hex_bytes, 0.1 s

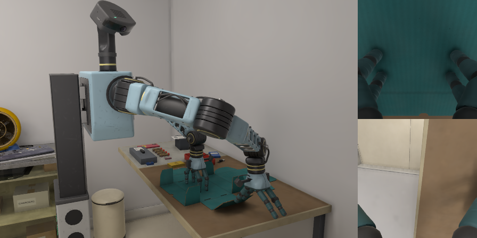R 270 488 946, 7 99 -11, -47 13 87, 112, tips 19 -95 112, 19 95 113, -19 96 111, -19 -94 113. L 75 525 1266, 0 100 -1, 48 -1 -88, 92, tips 18 53 131, 19 -56 131, -19 -55 131, -19 52 131. Base. Camera 541, 0 17 98, 100 1 0

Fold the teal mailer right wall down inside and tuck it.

7FD7C28848797FC80000080080080080080080080080080080080080080080080080080080032C800800800800800800800800800800800800800802803
